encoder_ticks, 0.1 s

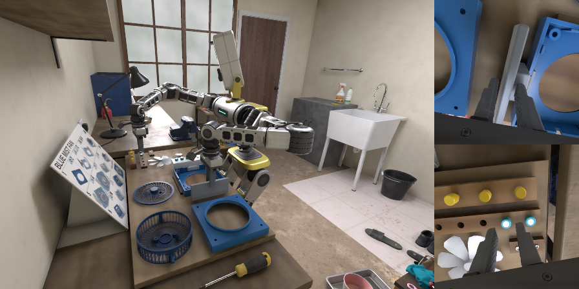R joints 108 26 -118 78 -70 75 39, 523 -150 79, 0 0 -100, 12 -99 0, 26. L joints 123 83 -122 130 -86 88 -134, 312 320 87, -1 0 -100, -2 -100 0, 24. Torso joints 369. Base. Camera 590 959 514, -40 -84 -36, -91 42 3
3273,2342,706,2937,1256,2898,2488,26,3450,2990,658,3532,1071,3055,519,24,369,0,0,2048

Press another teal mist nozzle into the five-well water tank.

3253,2337,700,2934,1246,2881,2491,26,3451,2990,658,3532,1071,3055,519,24,369,0,0,2048
